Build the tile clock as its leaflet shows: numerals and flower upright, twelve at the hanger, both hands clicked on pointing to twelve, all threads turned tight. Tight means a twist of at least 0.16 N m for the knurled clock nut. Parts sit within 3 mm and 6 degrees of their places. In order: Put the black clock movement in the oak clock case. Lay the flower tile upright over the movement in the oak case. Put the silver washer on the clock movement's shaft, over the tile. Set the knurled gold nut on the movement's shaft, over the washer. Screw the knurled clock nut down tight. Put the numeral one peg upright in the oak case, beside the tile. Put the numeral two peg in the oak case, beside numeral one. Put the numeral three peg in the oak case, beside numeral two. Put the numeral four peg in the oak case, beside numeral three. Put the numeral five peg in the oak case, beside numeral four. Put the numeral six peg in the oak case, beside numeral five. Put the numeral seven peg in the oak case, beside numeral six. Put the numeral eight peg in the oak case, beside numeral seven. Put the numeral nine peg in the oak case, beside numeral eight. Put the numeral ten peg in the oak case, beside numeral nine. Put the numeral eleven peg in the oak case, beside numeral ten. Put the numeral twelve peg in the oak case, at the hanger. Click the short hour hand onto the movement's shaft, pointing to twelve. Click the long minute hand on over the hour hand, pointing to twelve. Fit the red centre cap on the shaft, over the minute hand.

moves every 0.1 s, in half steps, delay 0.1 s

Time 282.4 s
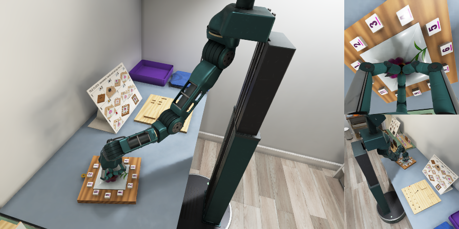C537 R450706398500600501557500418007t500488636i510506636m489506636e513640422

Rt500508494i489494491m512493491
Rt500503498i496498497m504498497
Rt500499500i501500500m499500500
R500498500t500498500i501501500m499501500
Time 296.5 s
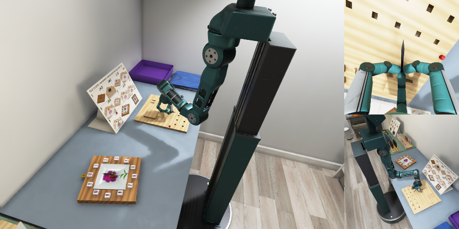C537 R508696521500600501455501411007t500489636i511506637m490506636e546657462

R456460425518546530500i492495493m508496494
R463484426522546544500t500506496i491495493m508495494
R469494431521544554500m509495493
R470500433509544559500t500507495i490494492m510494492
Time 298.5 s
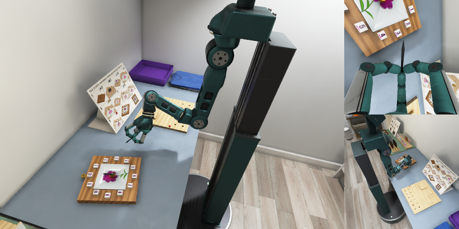C537 R464688438455589495453481586007t500489636i511506636m490506636e541656454

R467498428489546443500
R467498428498550448500
R468500423501554458500
R469502413501562476500
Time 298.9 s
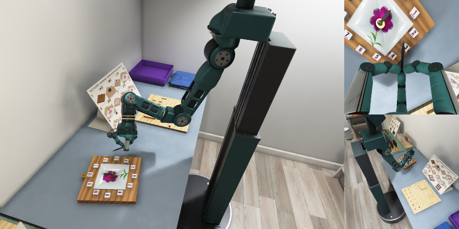C537 R458688423493600499484500599007t500489636i511506636m490506636e520650448

R468508405499570492500
R470528407498568500500
R474546421498558502500
R484552450499538504500
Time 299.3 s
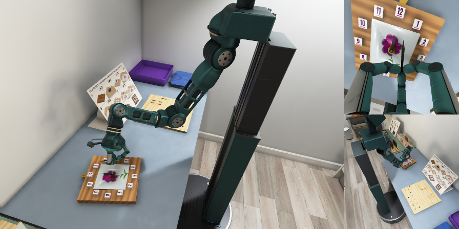C537 R452692403501600500533499594007t500489636i511506636m490506636e518647440

R491546479499518504500
R498528498
R500510502
hold
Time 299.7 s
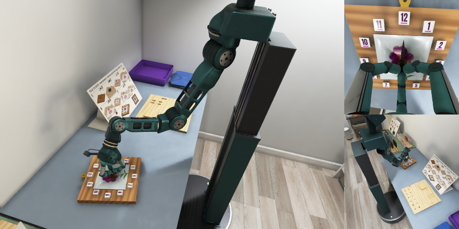C537 R450700398500600500545500589007t500489636i511506636m490506636e519648439

hold
R500502500
R500506500
R502510500
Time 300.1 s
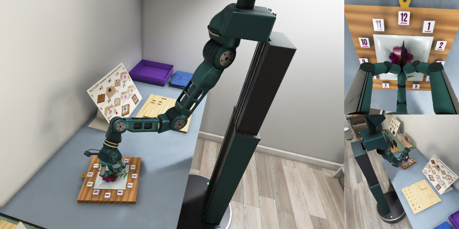C537 R450700398500600499545501589007t500489636i511506636m490506636e519648439

R502512502
hold
R500502500
hold
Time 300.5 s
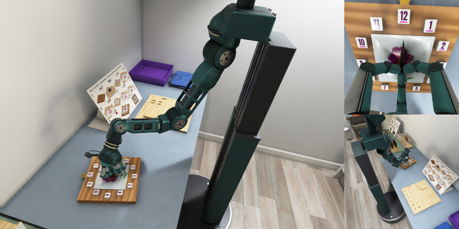C537 R450702398500600499545501589007t500489636i511506636m490506636e519648439

hold
R500508500i485491487
R500518500
R500522500
R500522500
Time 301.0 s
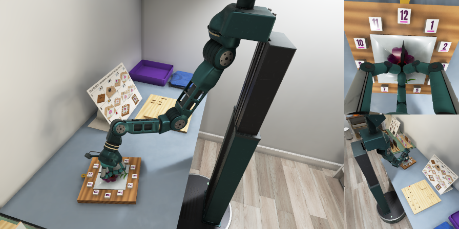C537 R450704398499600499545501589007t500489636i511506636m490506636e519648439

R500524500
R500522500
hold
hold
R500508500
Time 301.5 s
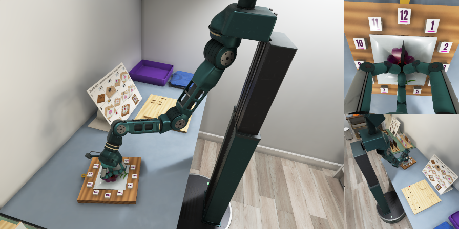C537 R450704398499600499545502589008t500489635i511506636m490506635e519648439

R500496500
R500494500
hold
hold
